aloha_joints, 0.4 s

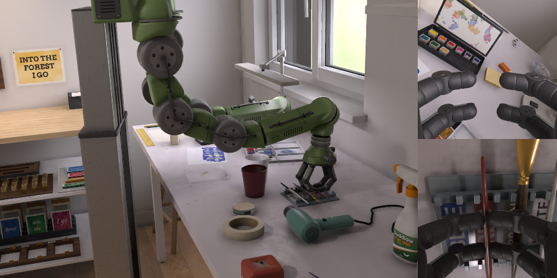R joints -12 8 44 50 124 141 -59, 528 -106 18, -11 -4 -99, -95 -27 12, 0, tips 17 -9 131, 18 7 131, -18 9 131, -18 -9 131. L joints 7 -15 58 52 58 136 -19, 390 466 120, -37 86 -34, 72 50 49, 21, tips 18 18 130, 18 -18 131, -18 -18 131, -18 18 131. Torso joints 641. Base. Camera 170 -1657 649, 2 96 -27, 100 -4 -5
[0.127, -0.259, 1.009, 0.905, 1.018, 2.368, -0.328, 0.17, 0.018, 0.018, 0.130, 0.018, -0.018, 0.131, -0.018, -0.018, 0.131, -0.018, 0.018, 0.131, -0.210, 0.146, 0.772, 0.874, 2.170, 2.460, -1.028, 0.00, 0.017, -0.009, 0.131, 0.018, 0.007, 0.131, -0.018, 0.009, 0.131, -0.018, -0.009, 0.131, 0.641, 0.000, 0.000, 0.000]

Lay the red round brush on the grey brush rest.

[0.127, -0.259, 1.009, 0.906, 1.018, 2.368, -0.328, 0.16, 0.018, 0.019, 0.131, 0.018, -0.019, 0.131, -0.018, -0.019, 0.131, -0.018, 0.018, 0.131, -0.210, 0.146, 0.772, 0.874, 2.170, 2.461, -1.028, 0.07, 0.018, -0.015, 0.131, 0.018, 0.014, 0.130, -0.018, 0.015, 0.130, -0.018, -0.016, 0.130, 0.641, 0.000, 0.000, 0.000]
